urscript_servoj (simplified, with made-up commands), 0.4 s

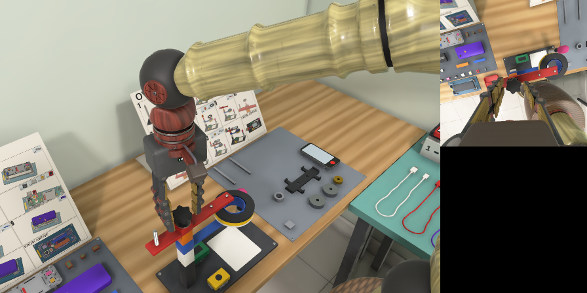R joints -26 -13 22 103 0 67 37, 418 188 260, 0 1 -100, -20 -98 -1, 49. Torso joints 63. Base. Camera 32 440 795, 57 -52 -64, -67 -74 0
servoj([-0.4468, -0.2197, 0.3885, 1.8047, 0.0050, 1.1620, 0.6442])
rq_move(161)
set_torso([0.063])
set_base([0.000, 0.000, 0.0000])

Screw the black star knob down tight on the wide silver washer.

servoj([-0.4460, -0.2192, 0.3895, 1.8040, 0.0061, 1.1616, -0.2654])
set_base([0.000, 0.000, -0.0001])
